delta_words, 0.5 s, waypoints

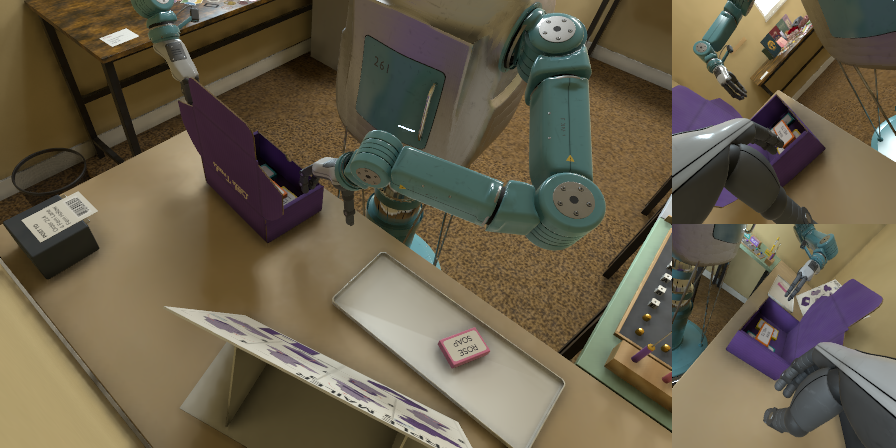R -286 654 908, 0 100 0, 51 0 -86, 26, tips 15 26 125, 21 67 126, 4 68 125. L 38 665 624, -1 100 0, 68 1 -73, 96, tips 15 12 123, 21 -105 124, 4 -106 125. Base. Camera 790, 6 76 65, 100 -8 0

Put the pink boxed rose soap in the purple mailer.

R right 0 tipaway 0t500500500i500500500m500501500 L right 137 down 14 near 128 cw 11t500500500i500499500m500500500 B500500500
